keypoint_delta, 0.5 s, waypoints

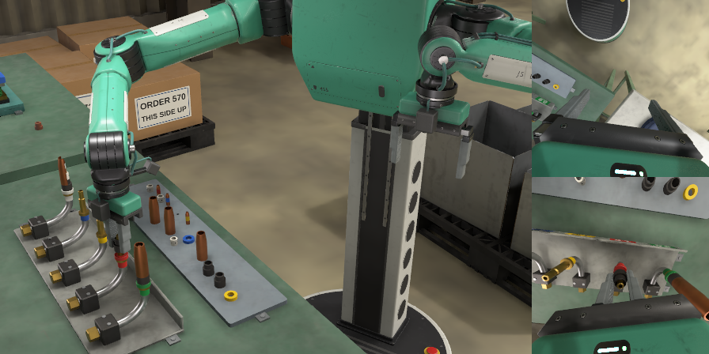R -303 759 1142, -1 100 0, 78 0 -63, 24. L 287 553 1085, 0 100 0, 85 0 -52, 110. Base. Camera 884, 0 47 88, 100 1 0

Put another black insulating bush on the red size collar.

R500512499518499487481499516 L501500500499500499499500499 B500500500
